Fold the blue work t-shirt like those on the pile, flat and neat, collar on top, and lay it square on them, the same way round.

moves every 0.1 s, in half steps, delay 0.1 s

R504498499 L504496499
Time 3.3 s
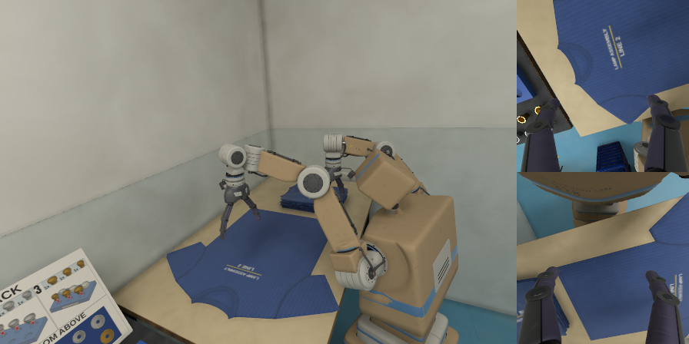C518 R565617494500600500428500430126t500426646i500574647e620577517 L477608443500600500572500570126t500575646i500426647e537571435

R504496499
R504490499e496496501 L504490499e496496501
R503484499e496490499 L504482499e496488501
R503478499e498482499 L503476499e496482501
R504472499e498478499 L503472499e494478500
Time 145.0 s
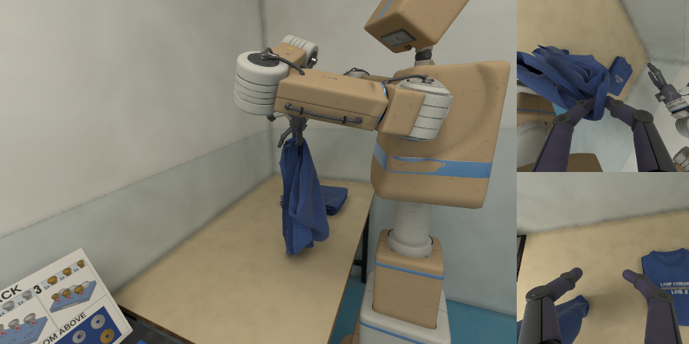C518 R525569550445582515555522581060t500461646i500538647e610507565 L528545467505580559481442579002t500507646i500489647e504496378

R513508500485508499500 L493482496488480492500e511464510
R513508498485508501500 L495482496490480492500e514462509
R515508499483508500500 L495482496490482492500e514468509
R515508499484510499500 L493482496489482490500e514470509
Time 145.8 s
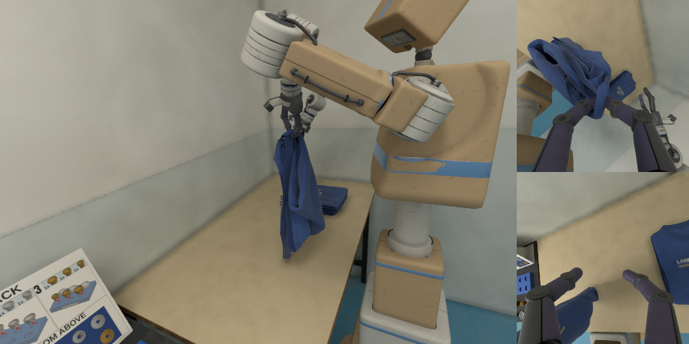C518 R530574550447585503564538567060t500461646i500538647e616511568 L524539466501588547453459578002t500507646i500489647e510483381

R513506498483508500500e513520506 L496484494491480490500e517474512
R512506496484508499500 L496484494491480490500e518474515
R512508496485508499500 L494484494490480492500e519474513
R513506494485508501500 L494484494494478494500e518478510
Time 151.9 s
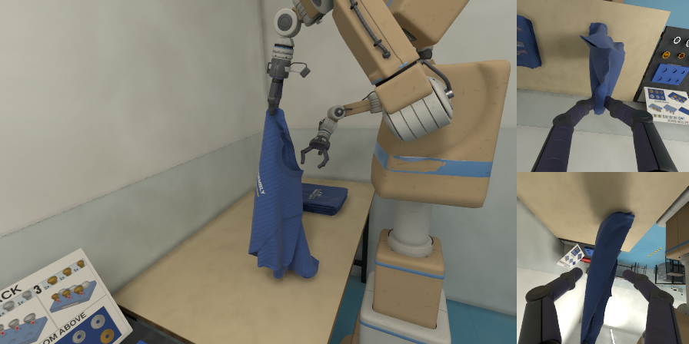C518 R551588532452556433587517453060t500461646i500538647e640532571 L510520460477597512468504405001t500507646i500489647e541456396

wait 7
R502502494 L501494498
R502506494 L498490499501500503500
R503512492503500499500 L498488499502500505500
R501518490 L496484501502500505500
R503522486 L495480502502500505500
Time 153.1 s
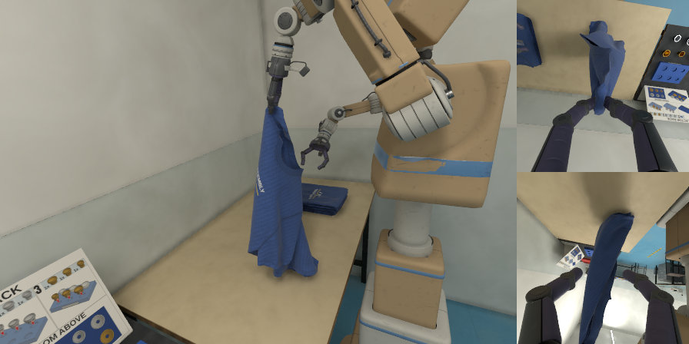C518 R551589531452557433587518453060t500461646i500538647e640533571 L510519461476596513468504405001t500507646i500489647e542455397

R501528485503500499500 L494476504504500506500
R500532483 L492472504506500508500
R500536481503500499500 L492470506506500508500
R498536480 L492470506506500508500
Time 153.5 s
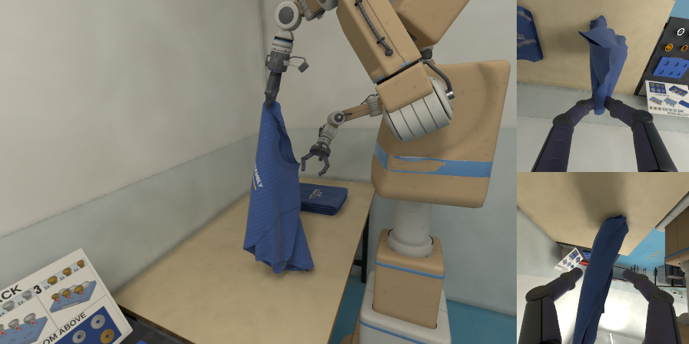C518 R551597528453558434587517454060t500461646i500538647e638537570 L508513463471594516467506406001t500507646i500489647e545454397

R497536478503502499500 L494468506505498510500
R496536480504502499500 L494466506505498510500
R495536479504500499500 L494466506505500510500
R492534480505500498500 L494468504505500510500
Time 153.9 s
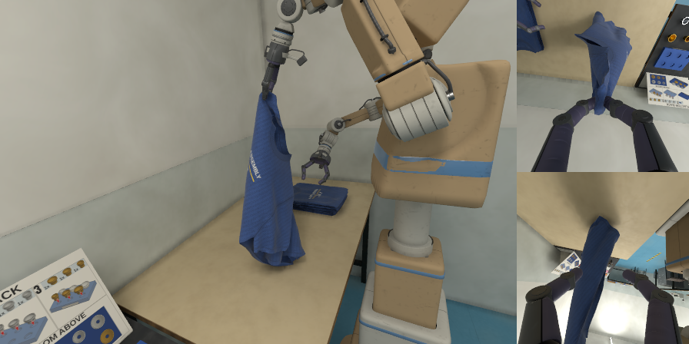C518 R551605525453560435587517453060t500461646i500538647e636540569 L506507465465592519468507406001t500507646i500489647e548453399

R493534478 L494468504505500510500
R491534478504502499500 L494468504505500510500
R489532475505502498500 L494468506506500508500
R491530476 L496466505508500509500
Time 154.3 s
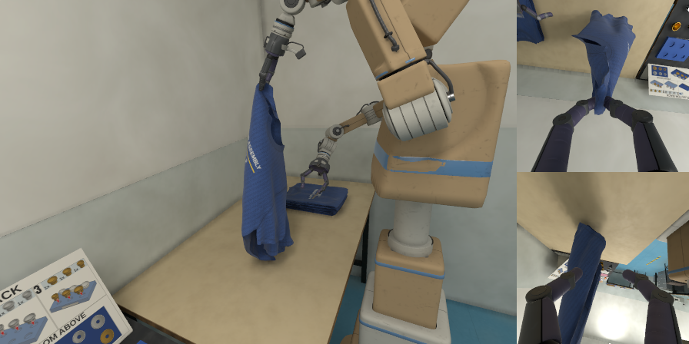C518 R548613521454562437587518454060t500461646i500538647e632544567 L504501467459588522467507406001t500507646i500489647e551452400

R489530475504502499500 L496466505507500511500
R489528475504502499500 L497470503505500510500
R493522478 L499476502504500508500
R493518483503500499500 L499478502504500506500
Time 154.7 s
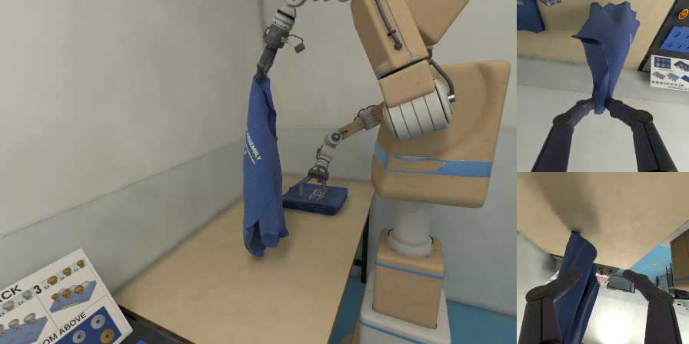C518 R546621515454564439587518453060t500461646i500538647e627550564 L503494469452584525466509406001t500507646i500489647e554452400

R493514483503500499500 L498480499502500505500
R496510488 L499486497
R497504490 L501490498503500503500
R500500494503500499500
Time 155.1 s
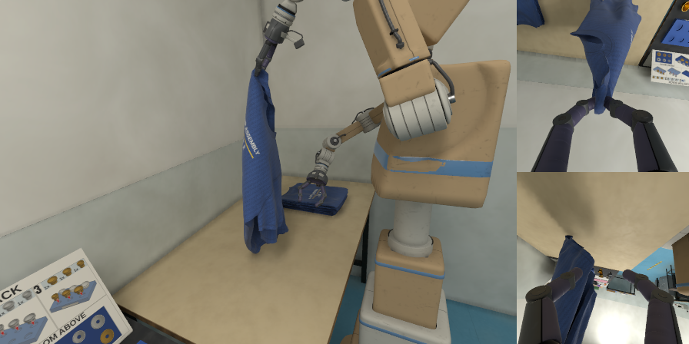C518 R544625513455565439587517454060t500461646i500538647e625551563 L502491470450582527466509406001t500507646i500489647e556452401

L502496494
hold
hold
hold
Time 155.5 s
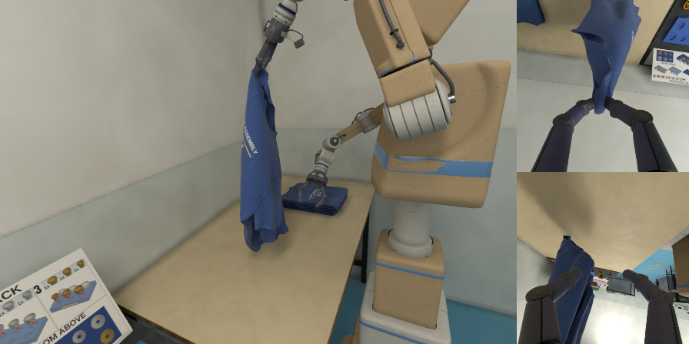C518 R544625513455566440587517454060t500461646i500538647e625551563 L502490470449582528466510407001t500507646i500489647e556451401

hold
hold
hold
hold
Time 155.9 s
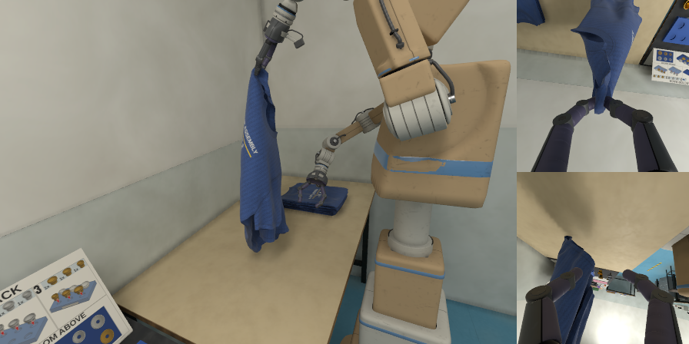C518 R544625513455566440587517454060t500461646i500538647e625551563 L502490470449582528466510407001t500507646i500489647e556451401

hold
hold
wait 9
R501494496497500501500 L502498494498500499500
R501488496 L504500495499500497500
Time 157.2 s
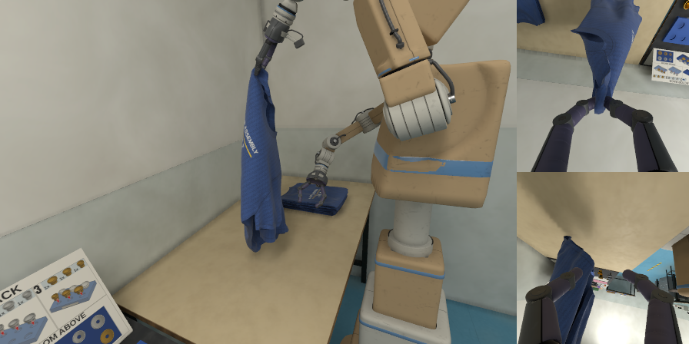C518 R544625513455566440587517454060t500461646i500538647e625551563 L502490470449582528466510407001t500507646i500489647e556451401

R503482497497500501500 L506504496499498496500
R503478497496500501500 L505506491499498496500
R502474494493500502500 L506508489498498495500
R503470492491498501500 L506510489498500495500
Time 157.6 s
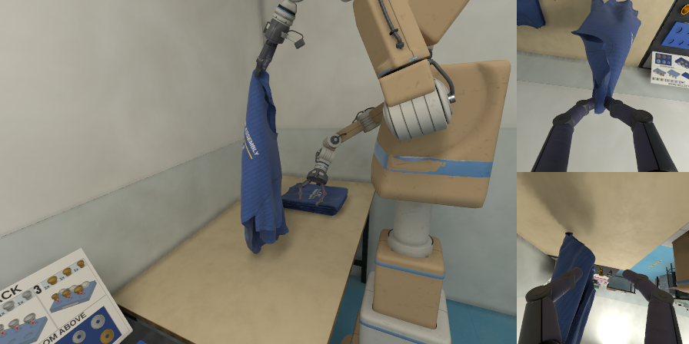C518 R544621513454564438587517453060t500461646i500538647e626550564 L503492470452584526467510406001t500507646i500489647e555452402

R504466493489498501500 L508512490496500492500
R504460493489498501500 L508514490497498490500
R505458491489498502500 L508516490497498490500e499504508
R505456491489498502500 L508516488495498490500
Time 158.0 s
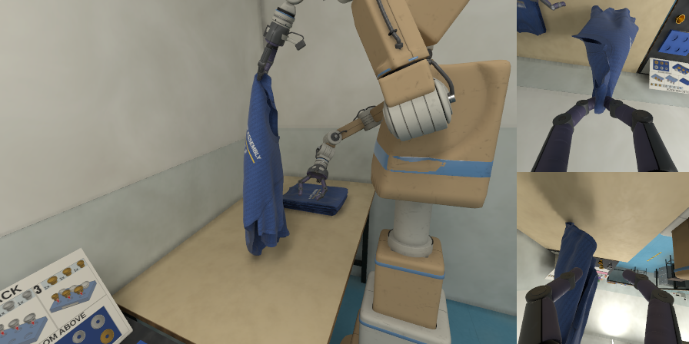C518 R545615512455559433587514453060t500461646i500538647e628549565 L504495468456587524468509406001t500507646i500489647e555452402

R505456491487498502500 L511516487495498490500
R503456491487498502500 L511516487498498489500
R504458489489498502500 L509518486498496489500
R505458487489498502500 L509518486495496490500
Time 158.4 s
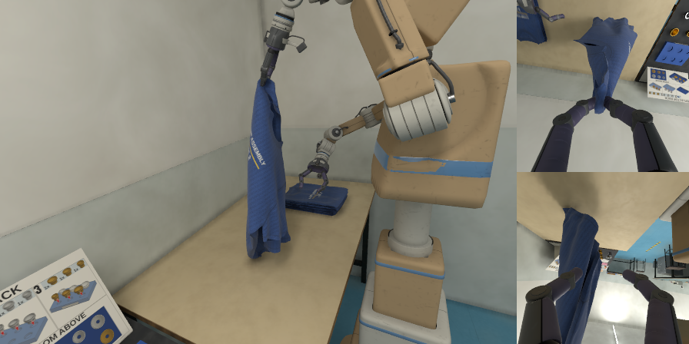C518 R546606510455552428588511453060t500461646i500538647e630547566 L506499467463591520470509405001t500507646i500489647e554453402

R505458487487498502500e504488506 L510516489495498490500
R502458488487500502500 L512514489495498490500
R503458484487500500500 L510516489495498490500
R503458480487498500500 L510516489497498490500
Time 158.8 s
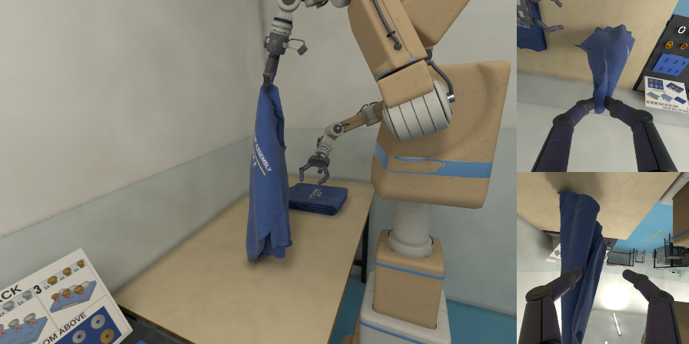C518 R546597508454544423588508453060t500461646i500538647e632545567 L508503465470594516473508404001t500507646i500489647e553454404

R500462481487498500500 L511516487497496490500
R499464478489500501500 L511516487497498490500e496502505
R501468479489500501500 L510512491496498492500e501500504
R500472483491500501500 L508510490496498494500e500500506
